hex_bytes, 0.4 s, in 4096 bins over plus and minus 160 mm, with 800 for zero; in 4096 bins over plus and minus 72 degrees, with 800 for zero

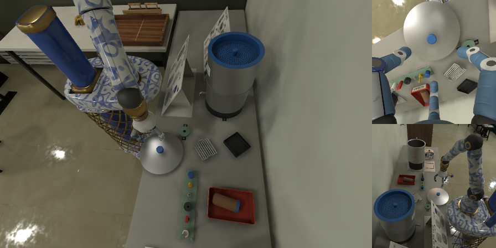R -196 637 315, 0 100 1, 87 -1 48, 88, tips 0 -52 147, 45 26 146, -45 26 146. Camera 1593, -6 87 48, 100 7 0

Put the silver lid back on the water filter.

7F97E2CE3800800800609800800800800800800800800800
